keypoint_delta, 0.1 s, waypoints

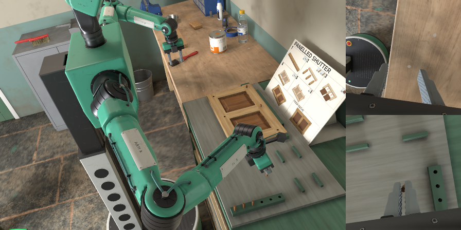R 183 877 685, 33 94 7, 20 0 -98, 6. L -133 842 1482, 0 100 0, 98 0 20, 50. Base. Camera 1870, -11 64 76, 98 18 0

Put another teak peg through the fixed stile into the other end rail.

R554505630501500493499500506 L499500500501500501501500501 B500500500
